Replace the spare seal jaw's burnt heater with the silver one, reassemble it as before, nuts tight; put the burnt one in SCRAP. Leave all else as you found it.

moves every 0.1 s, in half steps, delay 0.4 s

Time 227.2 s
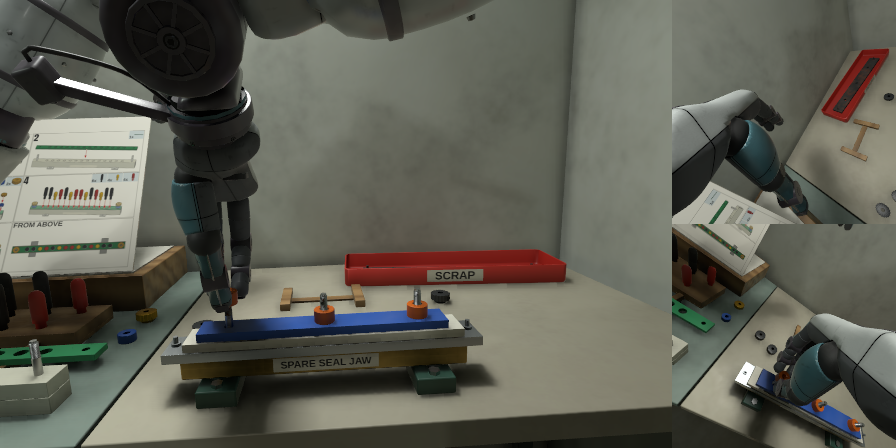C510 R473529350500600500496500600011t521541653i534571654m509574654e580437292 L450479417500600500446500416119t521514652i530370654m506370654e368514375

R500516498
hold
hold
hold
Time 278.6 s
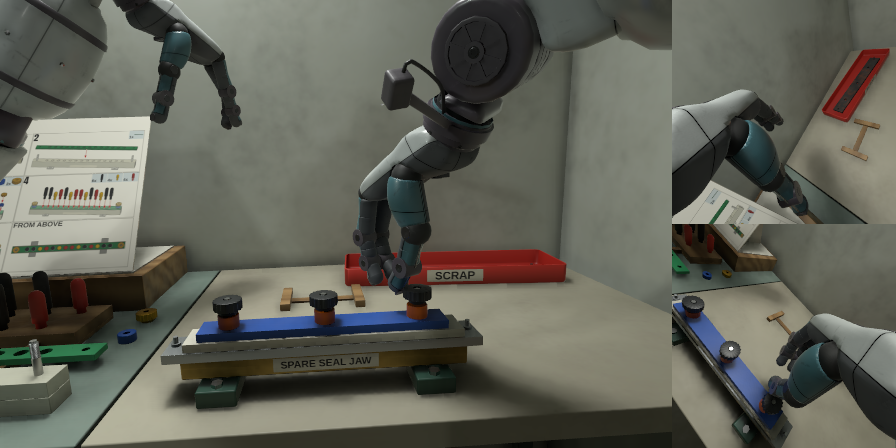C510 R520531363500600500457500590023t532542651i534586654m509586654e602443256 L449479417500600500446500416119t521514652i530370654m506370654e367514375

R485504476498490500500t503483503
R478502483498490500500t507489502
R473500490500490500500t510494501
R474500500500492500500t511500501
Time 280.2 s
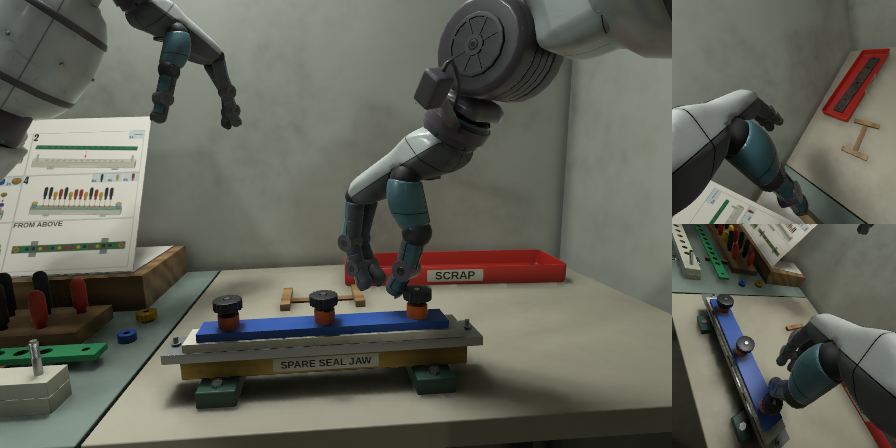C510 R517531362500600499435500576025t531541651i534586654m509586654e602444257 L449479417500600500446500416119t521514652i530370654m506370654e367514376

R496506471500490502500t501479504
R498504471t506483503e504502484
R506502477t510490502
R511502483t511497501
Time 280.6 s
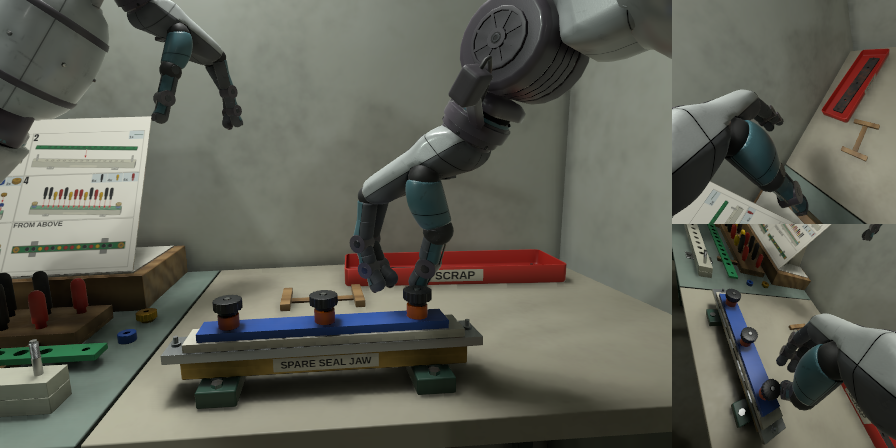C510 R521531360500600500429500570024t511541650i534586654m509586654e603446254 L450479417500600500446500416119t521514652i530370654m506370654e368514376

R512506488t506505500
R507504495t503508500
R502502498t501508500
hold
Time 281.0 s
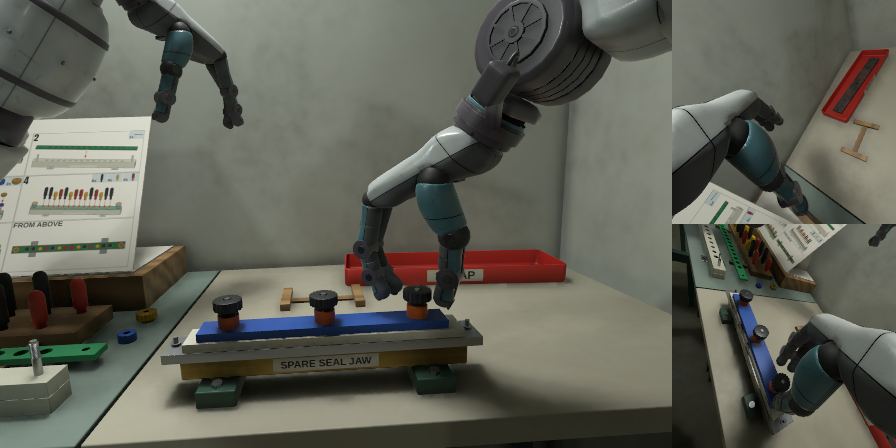C510 R522532355499600500427499568045t517521653i534586654m509586654e605447250 L450479417500600500446500416119t521514652i530370654m506370654e367513375

hold
Rt500502500i500499500m500499500
Rt500505500i500495500m500495500
Rt500506499
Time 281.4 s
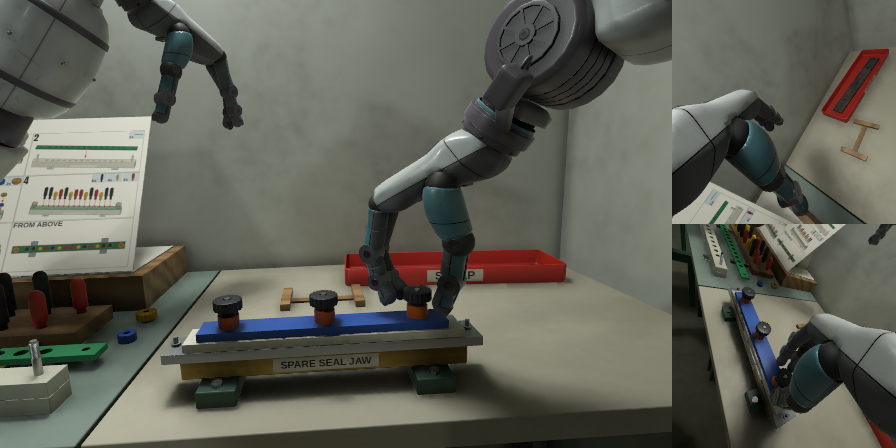C510 R524532354499600500427499568038t521528654i534586654m509586654e606448248 L450479417500600500446500416119t521514652i530370654m506370654e367514375

Rt500506499i500495500m500495500
Rt499500500i500495500m500495500
Ri500495500m500495500
Ri500495500m500495500
Ri500495500m500498500
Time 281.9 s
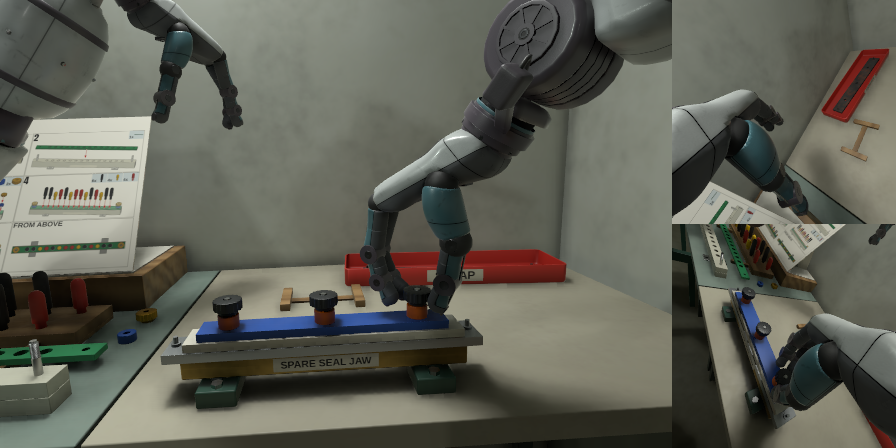C510 R524532353499600500427500568029t522533654i534582654m509582654e606448248 L450479417500600500446500416119t521514652i530370654m506370654e367514375

Ri500495500m500501500
Rt501517496i499494498m499493497
Rt503530490i498489495m499487494
Rt503528491
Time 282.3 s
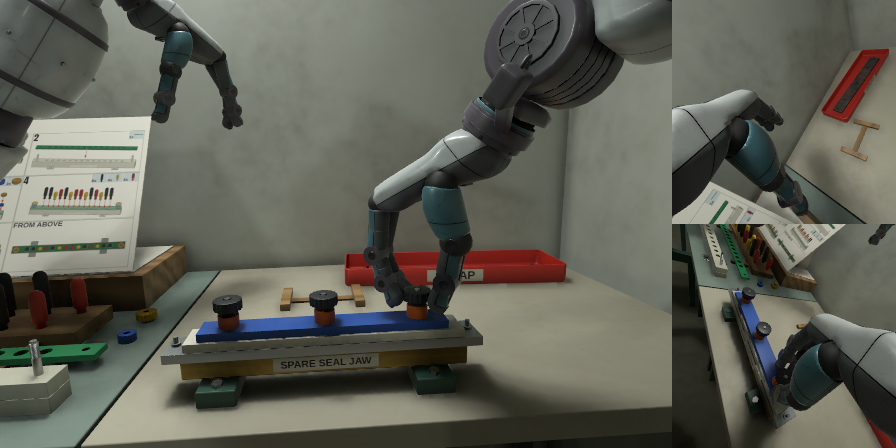C510 R523532353499600500427500568024t521533654i534577655m509577655e606448248 L450479417500600500446500416119t521514652i530370654m506370654e367514375

R500500500500502500500t503530490i497487495m499487494
R500498502500520498500t503533488i497485494m499485493
R500498500500538498500t502529490i497487495m500487494
R500498500500550498500e499480492
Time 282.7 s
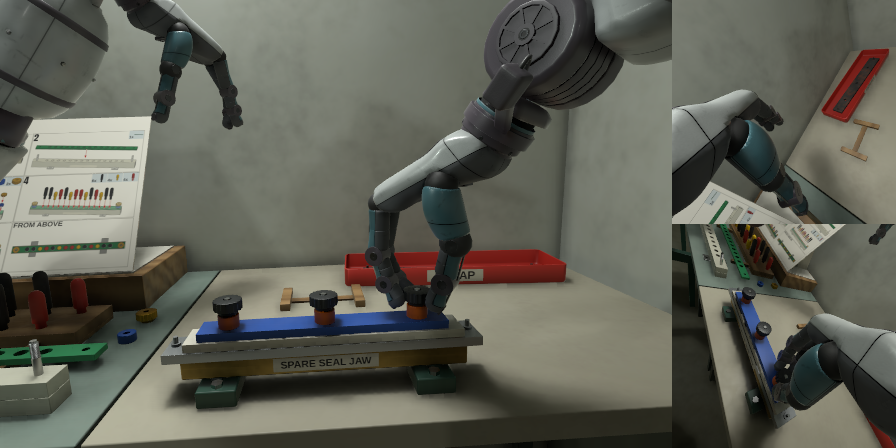C510 R523532353499600500427500568019t522535653i534574654m509575654e606448248 L450479417500600500446500416119t521514652i530370654m506370654e367514375

R502500500500554500500t503533488i497485494m500485493
R502498500500556500500t504537485i497483493m499483492
R500498500502560498500t505540483i496481492m498481491
R500498500502566498500
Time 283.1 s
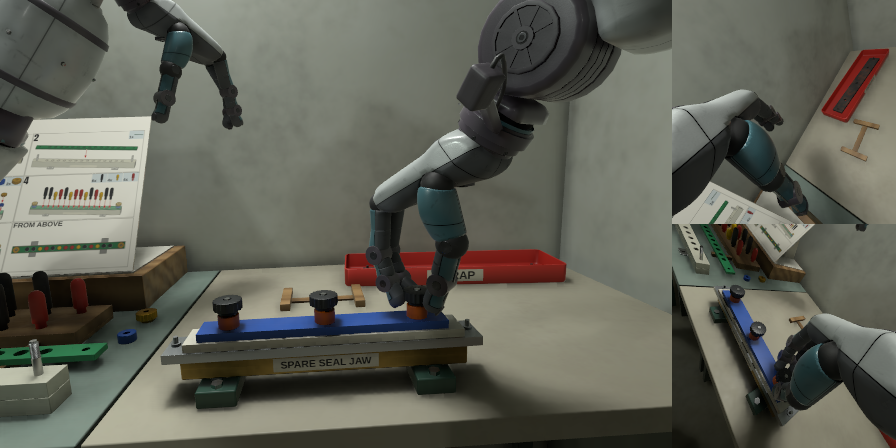C510 R523532353500600500440500580018t521536653i534574654m509576654e605445247 L450479417500600500446500416119t521514652i530370654m506370654e367513375

R502498500502572498500e496522528 Le500500498
R502498500500578498500t505539484
R502496500500582498500e483508562
R502496498500582498500
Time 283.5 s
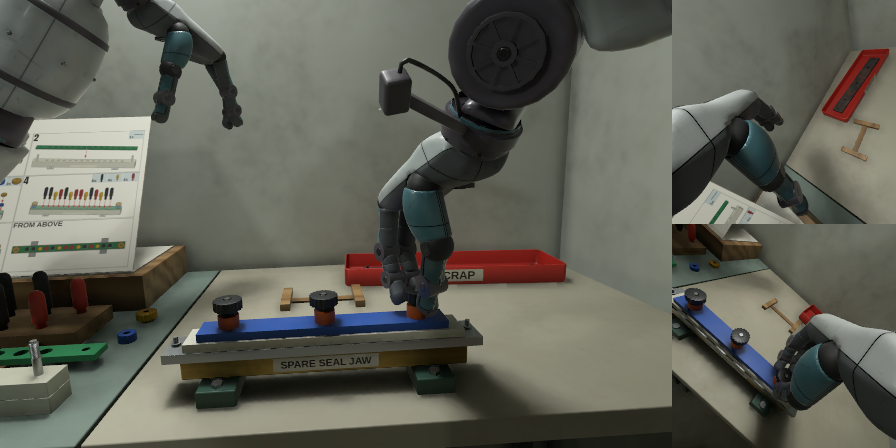C510 R523533353500600499472500596018t521537653i534574654m509576654e606446246 L450479417500600500446500416119t521514652i530370654m506370654e367514376

R502496498500582498500e467502584
R502496498500582498500
R503496496498574498500e461502581
R503496496498562498500 Le498496502
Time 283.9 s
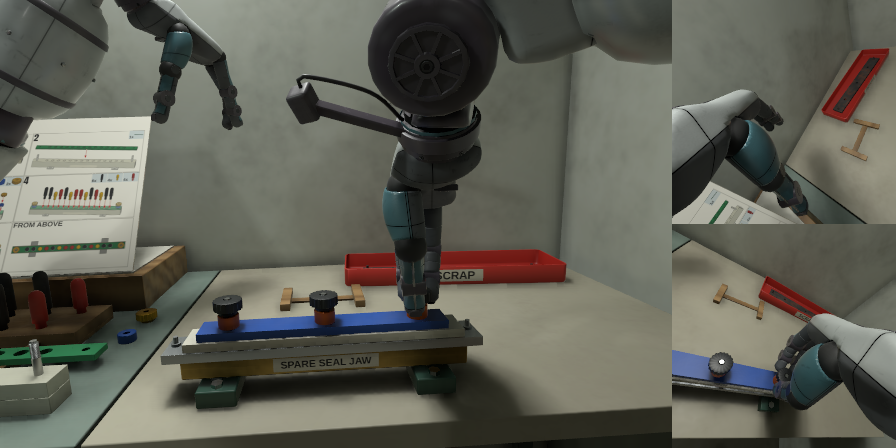C510 R523533353499600500534500594017t522537653i533575654m507575654e604451255 L450479417500600500446500416119t521513652i530370654m506370654e367514375

R503494496498542498500
hold
R503496494
hold
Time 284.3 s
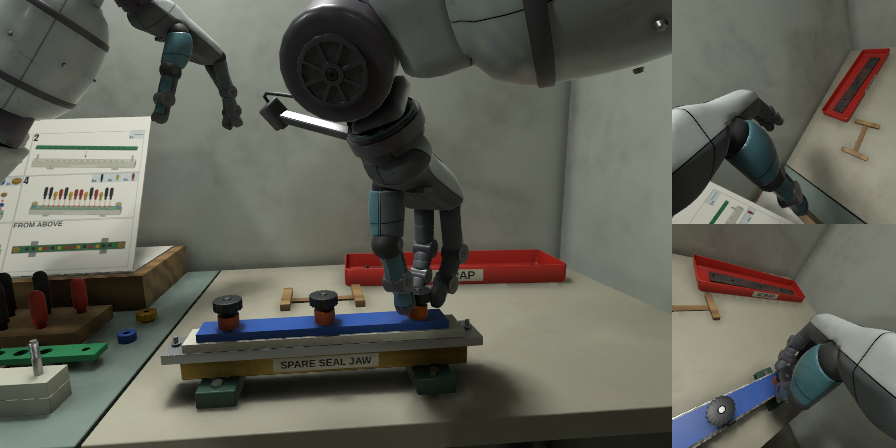C510 R523533353499600501578501563017t519538652i533575654m507576654e597453271 L450480417500600500446500416119t521514652i530370654m506370654e368514375

Rt509537486
Rt504518495i499491497m500491496
Rt499500500i500501500m500499500
Rt500500499m500501500
Rt500500499i499501500
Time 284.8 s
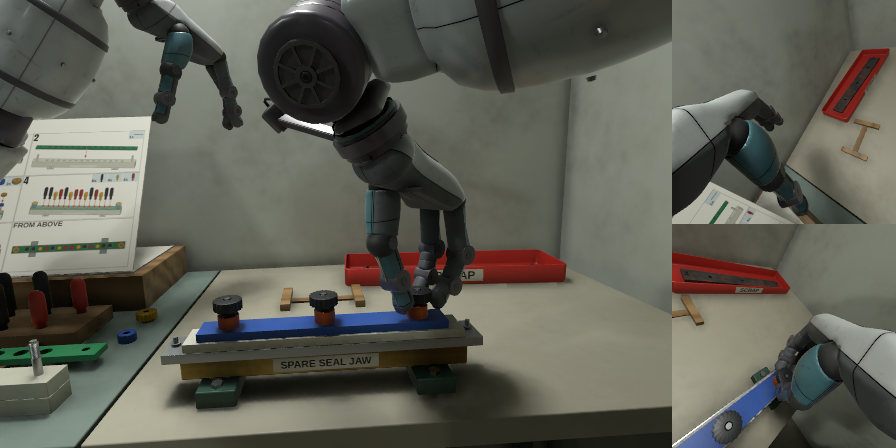C510 R523533353500600500585500552017t518537652i533575654m507576654e594453277 L450480417500600500446500416119t521514652i530370654m506370654e367513375

Rm500501500
R500500498t500499500i500500499m500502500
Rt501496500i500504499m500505500
R500500498500500500500t502492501i500509500m501509500
Rt503493501i499512500m501509500
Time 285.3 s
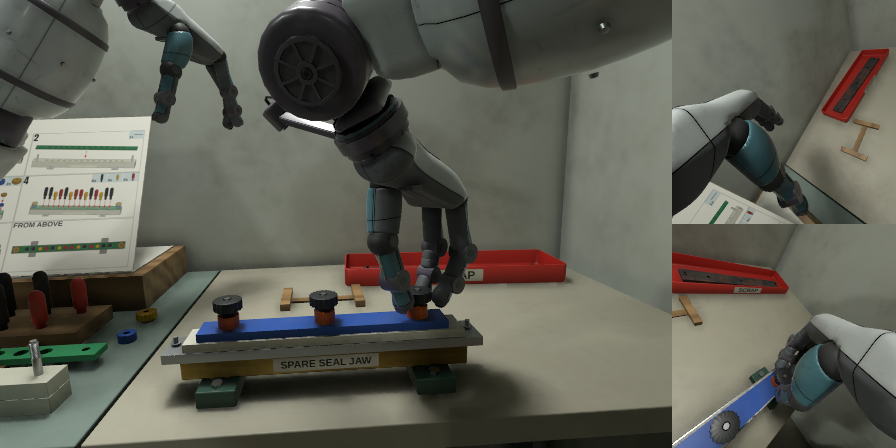C510 R524532353500600500586500552022t517535652i534578654m507577654e594453277 L450479417500600500446500416119t521514652i530370654m506370654e367513375

Rt503496501i500507501m501506500
Rt502499500i500502500
hold
Ri500499500
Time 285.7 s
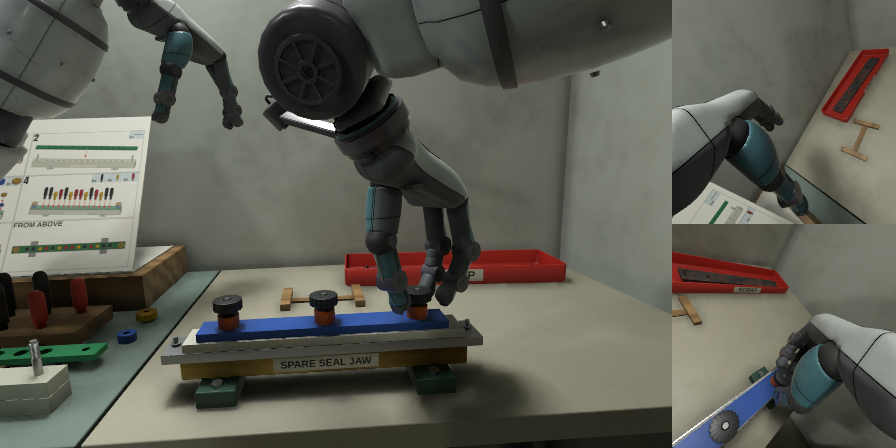C510 R524532353500600500586500552031t518531652i534582654m508582654e594452277 L450479417500600500446500416119t521514652i530370654m506370654e367513375

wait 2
R500482500t500497500i500503500m501503500
R500462500500498500500t500494500i500506500m501507500
R498448500500488500500t500491500i500509500m500509500
R496448497500476500500t500489500i500510500m500510500
R496454497500468500500t500491500i500509500m500509500
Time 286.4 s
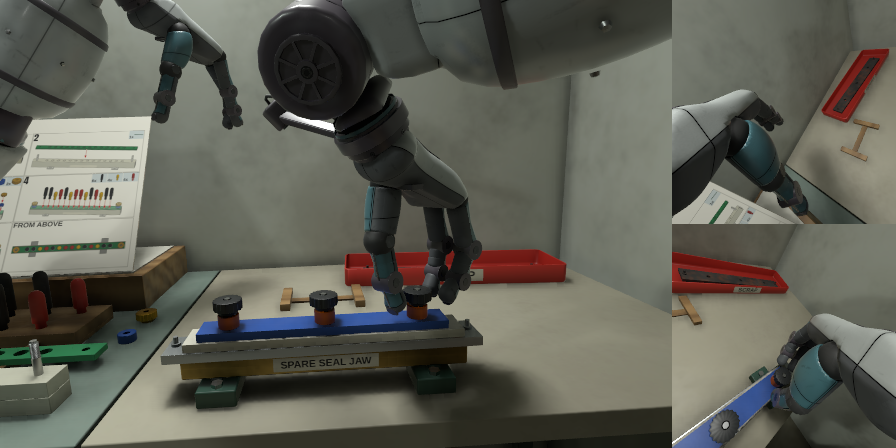C510 R524532352500600500586500552040t521527653i533588654m509588654e594452277 L450479417500600500446500416119t521514652i530370654m506370654e367513375

R496464497500466500500e516470460
R494470497498466502500
R494472497500466502500
R496472497500464500500
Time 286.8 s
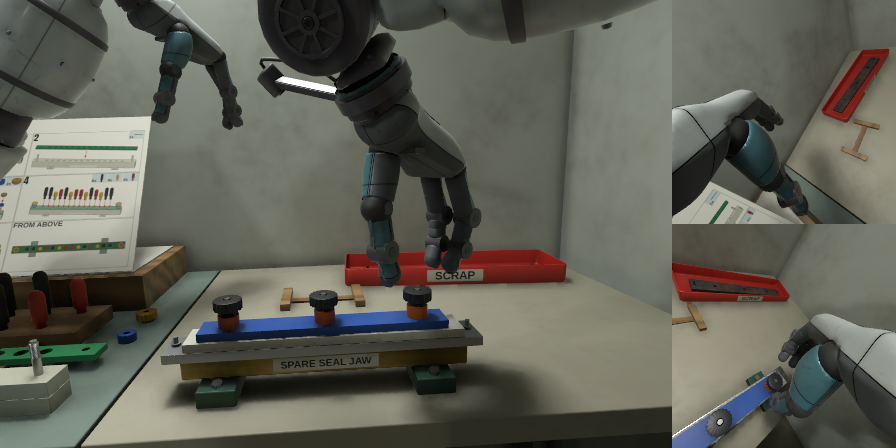C510 R523524352500600500582500557055t521520653i533596654m509596654e595448273 L450479417500600500446500416119t521514652i530370654m506370654e367513375

R497474495500464500500
R494474497500466502500
R494474497500466502500e514492460
R494474497500466502500e514488458
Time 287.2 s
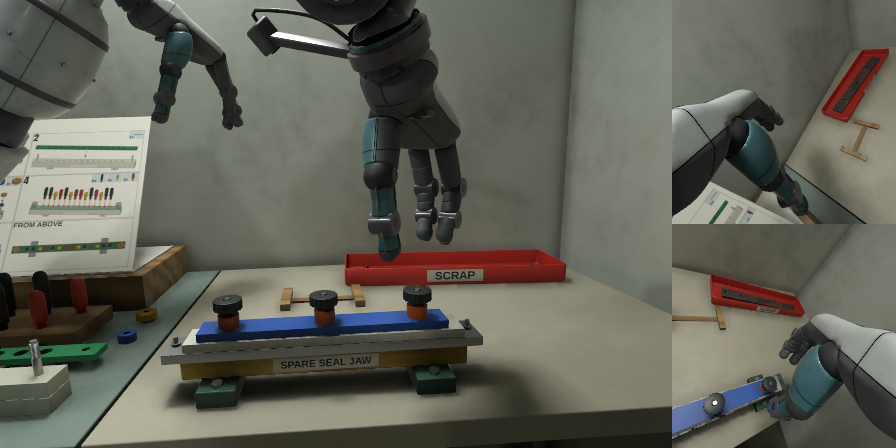C510 R522517352500600499566500575069t521513653i533603654m509603654e598443265 L450479417500600500446500416119t521514652i530370654m506370654e367514376

R496474497500466502500e512490459
R496476497500466502500e512496461
R498474500502470500500e509494467
R498486498500480500500
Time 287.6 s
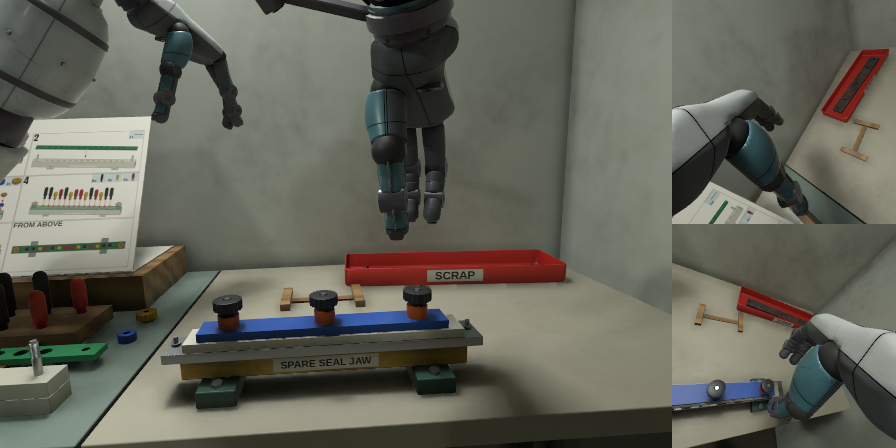C510 R521510351500600500542500591070t521513653i533603654m509603654e602442257 L450479417500600500446500416119t521513652i530370654m506370654e367513375

hold
R500500500500500502500
R500500502
hold
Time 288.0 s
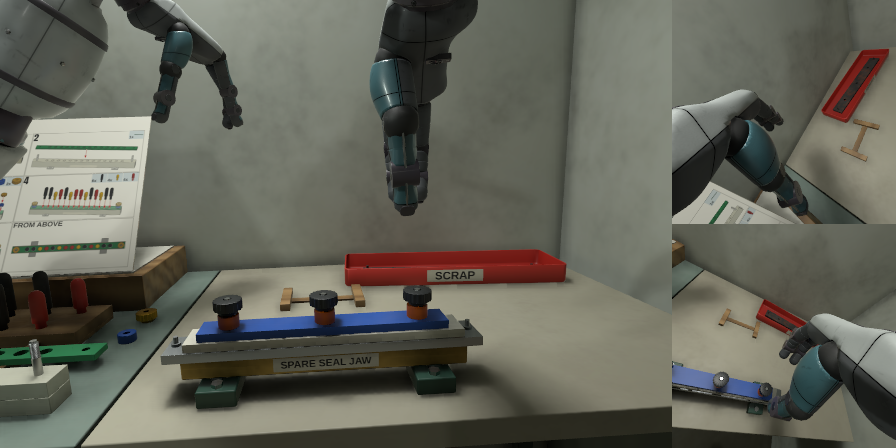C510 R520505351500600500519500598070t521513653i533603654m509603654e604440250 L450479417500600500446500416119t521514652i530370654m506370654e367513375

hold
hold
hold
hold
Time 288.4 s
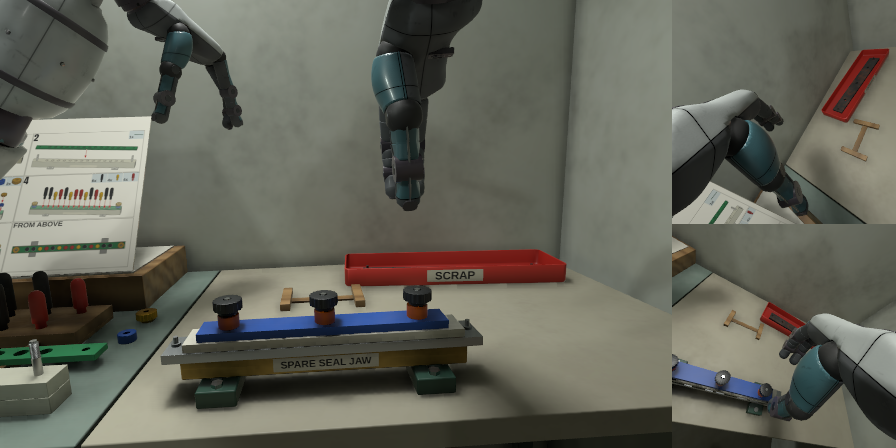C510 R520504350500600500515500599070t521513653i533603654m509603654e604440248 L450479417500600500446500416119t521514652i530370654m506370654e367513375

hold
hold
hold
hold
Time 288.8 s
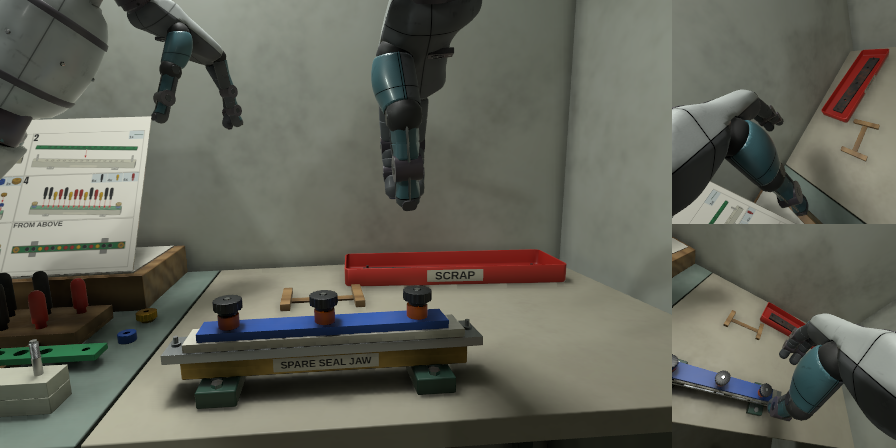C510 R520504351500600500516500599070t521513653i533603654m509603654e604440249 L450479417500600500446500416119t521514652i530370654m506370654e367513375

hold
hold
hold
hold
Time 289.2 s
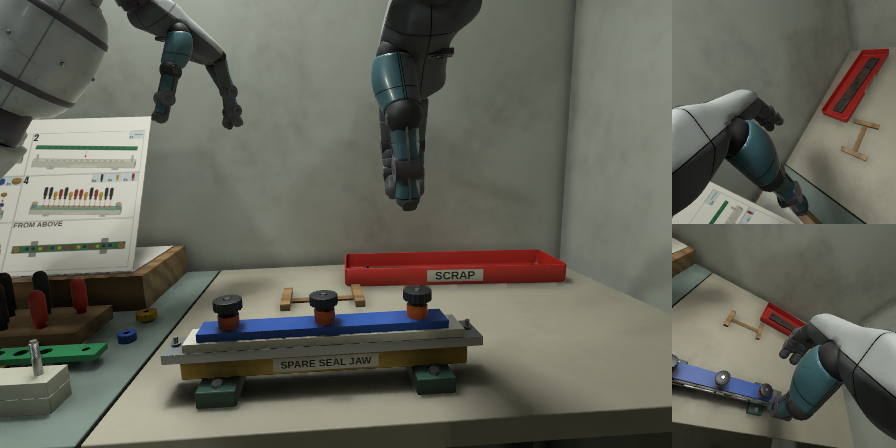C510 R520504351500600500516500599070t521513653i533603654m509603654e604440249 L450479417500600500446500416119t521514652i530370654m506370654e367513375

done
